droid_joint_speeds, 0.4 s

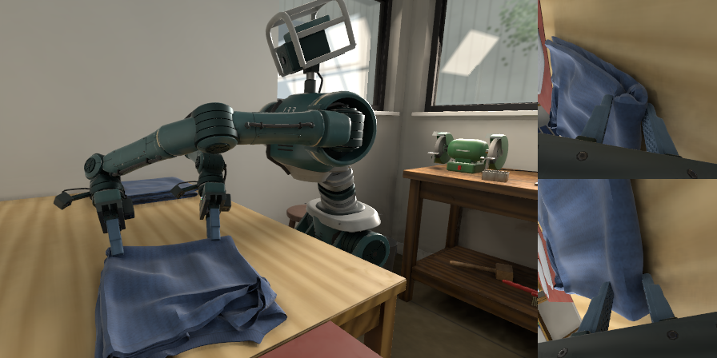R joints 79 4 -97 99 -114 44 99, 359 205 831, 7 67 -74, 6 -75 -66, 37. L joints 92 9 -118 52 -94 105 -132, 555 231 832, -18 65 -74, 7 -74 -67, 37. Torso joints 307. Base. Camera 455 883 1101, -31 -93 -19, -95 32 1

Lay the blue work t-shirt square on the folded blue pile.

[-0.01, 0.02, -0.01, 0.01, -0.01, -0.01, -0.01, 0.75, -0.02, -0.03, 0.00, -0.03, 0.00, 0.00, 0.00, 0.74, 0.000, 0.000, 0.000, 0.000]
